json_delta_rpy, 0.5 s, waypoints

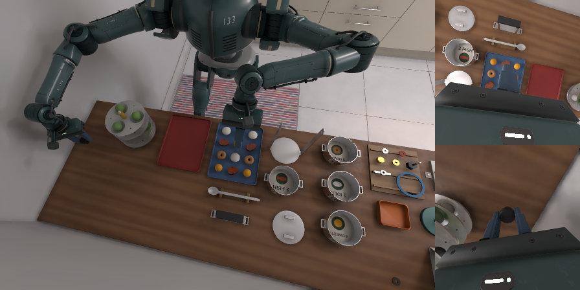R 558 -482 98, 1 0 -100, 50 -87 0, 31. L 510 169 245, 50 0 -86, 0 -100 0, 0. Base. Camera 752 189 833, -35 -13 -93, -22 97 -6

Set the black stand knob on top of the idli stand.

{"right": {"position": {"x": 1.2, "y": -0.1, "z": -0.9}, "rotation": {"roll": 0.0, "pitch": 0.1, "yaw": 0.0}, "grip": 0.22}, "left": {"position": {"x": 1.3, "y": 0.0, "z": -1.0}, "rotation": {"roll": 0.0, "pitch": 0.1, "yaw": 0.0}}, "base": {"forward": -66.4, "left": 0.0, "turn_left": 0.1}}
